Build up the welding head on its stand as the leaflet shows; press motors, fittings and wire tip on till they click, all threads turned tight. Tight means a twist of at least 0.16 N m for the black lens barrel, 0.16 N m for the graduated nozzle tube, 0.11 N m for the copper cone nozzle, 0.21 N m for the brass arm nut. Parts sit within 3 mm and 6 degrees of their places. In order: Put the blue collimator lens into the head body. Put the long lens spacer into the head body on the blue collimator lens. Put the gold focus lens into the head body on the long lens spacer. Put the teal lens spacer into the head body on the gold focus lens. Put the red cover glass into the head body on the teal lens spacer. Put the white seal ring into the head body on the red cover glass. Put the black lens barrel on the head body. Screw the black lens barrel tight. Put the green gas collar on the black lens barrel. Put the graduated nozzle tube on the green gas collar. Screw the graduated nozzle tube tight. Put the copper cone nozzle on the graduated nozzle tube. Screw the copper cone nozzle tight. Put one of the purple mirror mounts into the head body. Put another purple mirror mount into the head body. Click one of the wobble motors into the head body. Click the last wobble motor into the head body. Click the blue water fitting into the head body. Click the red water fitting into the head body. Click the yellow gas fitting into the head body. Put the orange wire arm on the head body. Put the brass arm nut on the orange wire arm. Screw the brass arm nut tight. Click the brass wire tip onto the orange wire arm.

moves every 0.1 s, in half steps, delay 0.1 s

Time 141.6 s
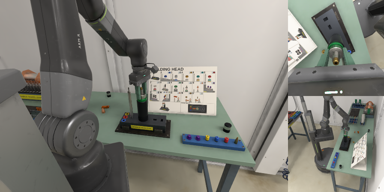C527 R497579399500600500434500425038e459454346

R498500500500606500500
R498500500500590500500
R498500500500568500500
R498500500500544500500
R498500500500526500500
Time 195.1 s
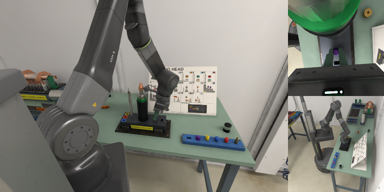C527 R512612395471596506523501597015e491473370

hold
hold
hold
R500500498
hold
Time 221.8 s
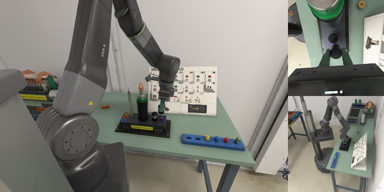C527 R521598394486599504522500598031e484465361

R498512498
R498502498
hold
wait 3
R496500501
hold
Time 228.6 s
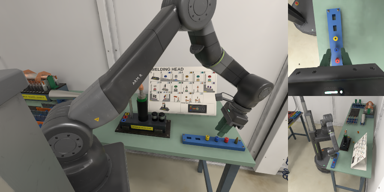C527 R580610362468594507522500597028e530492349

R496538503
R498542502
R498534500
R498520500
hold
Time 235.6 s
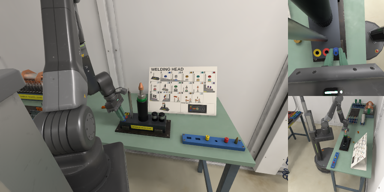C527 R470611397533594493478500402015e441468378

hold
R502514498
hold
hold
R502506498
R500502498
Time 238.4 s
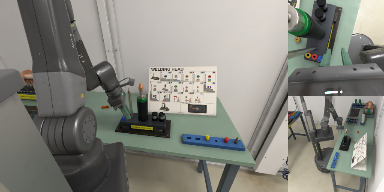C527 R486594377533594504512501401029e454453345

R604500478500504498500
R607504486500508500500
R608506490500512500500
R608506492500512498500
R606504492500512498500
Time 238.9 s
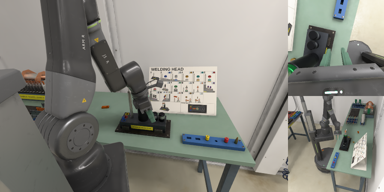C527 R512595372532595503507501400029e468455346

R606504492500514498500
R608504492500514498500
R608506492500512498500
R606508490500512498500
R606510488500512498500
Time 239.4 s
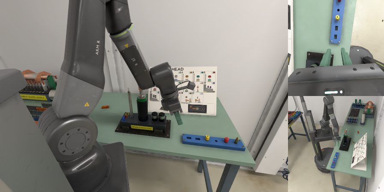C527 R541597368533594499496501400029e484460350

R605510486500512498500
R605510484498512498500
R605512484500512498500
R603518486500512500500
R599522487500512500500
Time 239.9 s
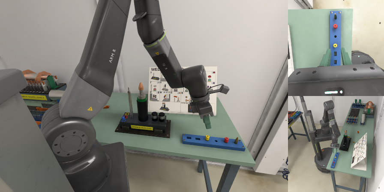C527 R570600363533594496486500401029e501469351

R583530488500510498500
R563534490500508498500
R534530498
R512522500
R500512500
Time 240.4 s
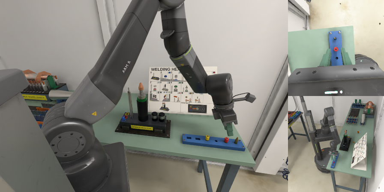C527 R590608359532594493478500402029e516480352

hold
hold
hold
R498514502
R500528502
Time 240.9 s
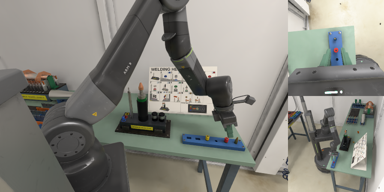C527 R591610359533594493478500402029e517481353

R500540500
R500542498
R498534500
R498520500
hold
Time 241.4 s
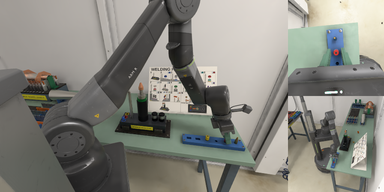C527 R591620360533594493478500402029e523487355

R498500498
hold
R498498500500500500471
hold
hold
hold
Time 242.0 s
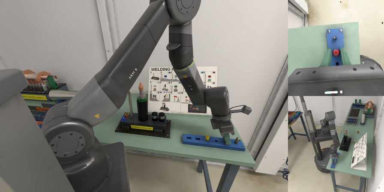C527 R591620359533594493478500402016e523488355

hold
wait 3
R498484498
R496468499
R488452500
R474444503500498500500
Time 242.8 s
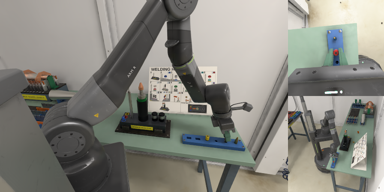C527 R590616359533594493478500402015e521486354

R444444507500496500500
R416450508500494500500
R402458509500492500500
R398466507500490500500
R398472507500490502500
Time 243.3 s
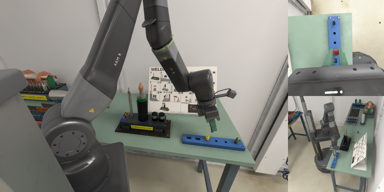C527 R571602362534594495483500401015e505472352

R396474508500492502500
R396478508500492500500
R394482510500492500500
R394486510500492502500
R392488512500494502500
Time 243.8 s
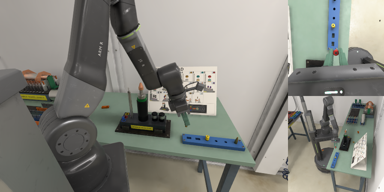C527 R543596365534594497492500400015e486461349

R393488516500494502500
R394488518500494500500
R396490518500496500500
R396490518500496502500
R394490520500494502500
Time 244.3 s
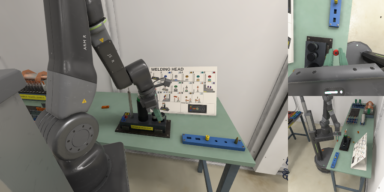C527 R514592370534594499497500400015e468455346

R394492520
R395494524500496502500
R395494528
R399496534
R402502541500502502500
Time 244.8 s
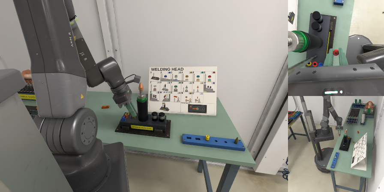C527 R485590378534594500500500400015e452452341

R417510557500508502500
R436520569498514502500
R468534579498522502500
R497546582500524502500
R509552568502520502500
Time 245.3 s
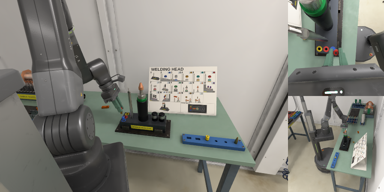C527 R470595395533594495487499401015e443457356

R509550547502514500500
R505538524502508500500
R501526508
R500512500
R500502498500500500500
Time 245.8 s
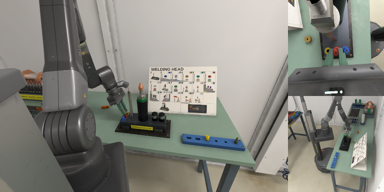C527 R471606405533594493478500402015e443466375

hold
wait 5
R501504496
R501510496
R501514496
R500514498
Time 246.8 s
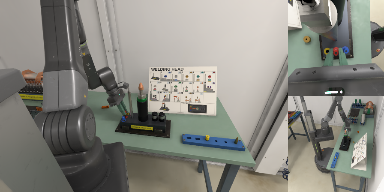C527 R472608404533594493478500403015e443467377

R500514498
R500514498
R500508498
hold
hold
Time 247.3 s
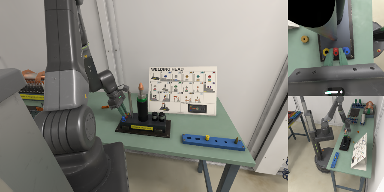C527 R472611404533594493478500403015e443469380

R502506498
R502510500
R502514500
R504516499
R504516497
R502514498
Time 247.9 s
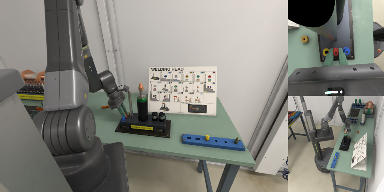C527 R472611404533594493478500403015e443470381

hold
hold
R502508498
R502504498
R500500498
R500496498
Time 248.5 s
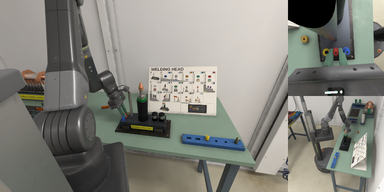C527 R472611404533594493478500402015e443470381

hold
R500494498
hold
hold
R500494498500500500510
R500494498500500500506
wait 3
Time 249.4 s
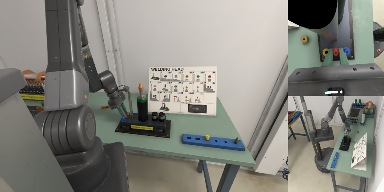C527 R472611404533594493478500402024e443470381

hold
hold
hold
R500492498
R500478498
R498462492500498500500
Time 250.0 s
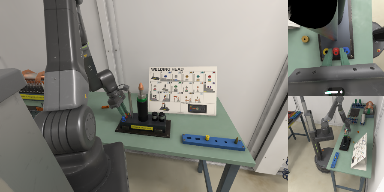C527 R472610404533594493478500403021e443469380

R496448480500496500500
R494444456500490500508
R488450429500482500500
R500460413500480500500
R526470414500484500500
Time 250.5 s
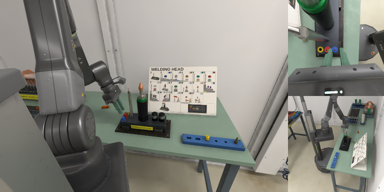C527 R469596393533594496488500401021e442459361

R555482426500488500500
R581492442
R593498456
R599500465
R603502472
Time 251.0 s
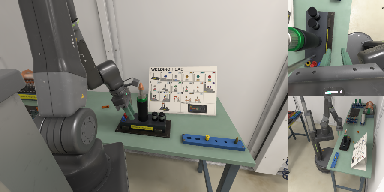C527 R488593375533594499495501400029e452453346

R603504476500504498500
R604504480
R604502480500504498500
R605502484500506498500
R606504492500506498500
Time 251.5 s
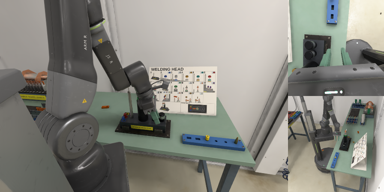C527 R517594368533595498492500400029e468455346

R609506495500508498500
R607510496500508498500
R605514496500508498500
R605516496500510498500
R605520496500510498500
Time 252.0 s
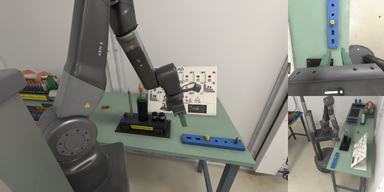C527 R546598365532594496485501401029e485461350

R603524497500508498500
R591530497500508498500
R573536496500508498500
R549536499
R523528502
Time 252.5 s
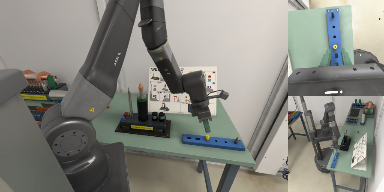C527 R570606363532594493478500402029e504471354

R506518501
R500506500500500500500
hold
hold
R498500500
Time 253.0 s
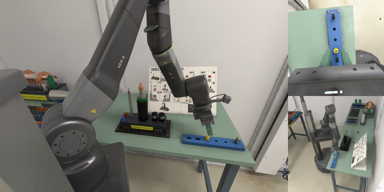C527 R572609363532594493478500402029e508475355

R498508500
R498520500
R498532500
R498542500
R498540500
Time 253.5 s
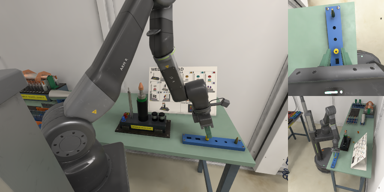C527 R572615364532594493478500402029e511478356

R498528498
R496514499
hold
hold
hold
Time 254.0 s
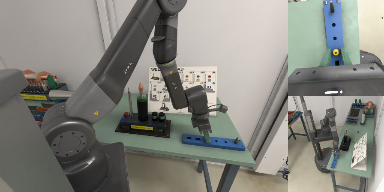C527 R571621364532594493478500402029e516482357

R500498500500500500472
hold
hold
hold
hold
hold
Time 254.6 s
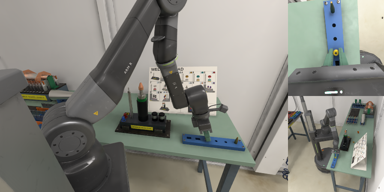C527 R572620364532594493478500402015e516482357

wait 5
R496500499
hold
hold
R498484500
R496466499
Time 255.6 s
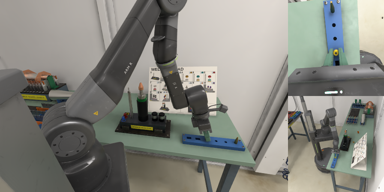C527 R571620364532594493478500402015e516482357

R485450499
R473438499
R447436500500498500500
R420438499500496500500
R406446496498496500500
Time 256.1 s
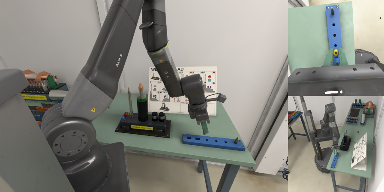C527 R565607364533594494479501402015e504472354

R401454494500494500500
R401462492500494500500
R399466493500496500500
R396468498500496502500
R394470502500496502500
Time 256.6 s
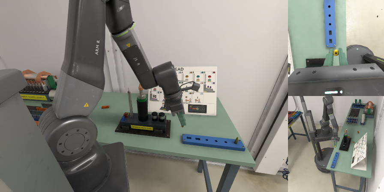C527 R538594363534594495483500401015e481459347

R394476510500496500500
R394478518500496500500
R395480526
R396484532500498502500
R399486538
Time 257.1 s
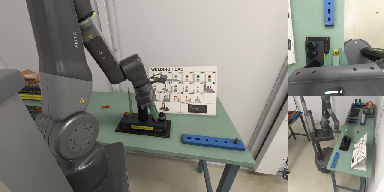C527 R510587368534594496487500401015e459452338

R400488541500498502500
R401490547
R404494551
R410500560
R418508571498502502500
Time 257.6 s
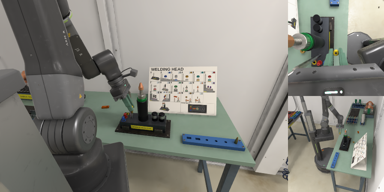C527 R483583380535594496488501401015e449451335

R440522583498506502500
R467538592500510502500
R495554591502510502500
R511564581502510502500
R516566560502508500500
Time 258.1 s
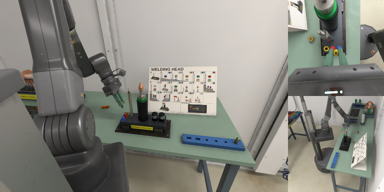C527 R471591402533594494482500402015e444458359

R509562539502504500500
R503546518
R501530504
R502514498500500500500
hold
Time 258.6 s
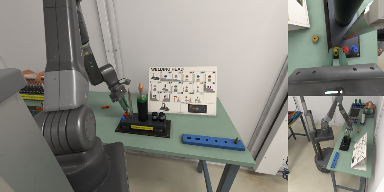C527 R473606412533594493478500402015e444468378

hold
hold
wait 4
R502504498
R501510496
R499514496
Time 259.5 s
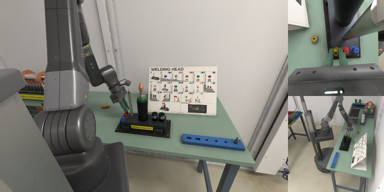C527 R473607412533594493478500402015e444469379

R500514498
R500514498
R500512498
R500506498
hold
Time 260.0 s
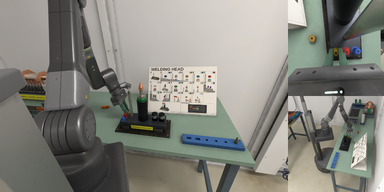C527 R473611411533594492478500402015e444471383

hold
R502506500
R502510500
R502514500
R504516499
R504518499
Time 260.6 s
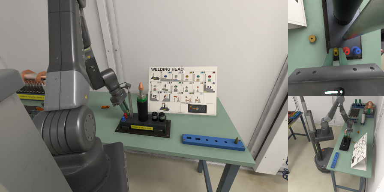C527 R473611412533594493478500402015e444471383

hold
hold
R502508498
R502504498
R500500498
R500496498
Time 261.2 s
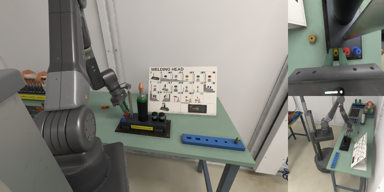C527 R473611412533594493478500402015e444472383

hold
R500494498
hold
hold
R500494498500500500510
R500494498500500500506
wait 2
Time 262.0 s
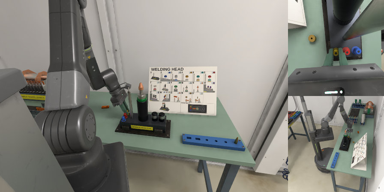C527 R473611412533594493478500402015e444471383

hold
R500500498
hold
hold
R500492498
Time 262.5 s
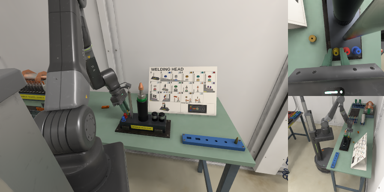C527 R473611412533594493478500402021e444471383

R500478498
R496462501500500502500
R489450508501500504500
R470450524502496510515
R444462547503492518500
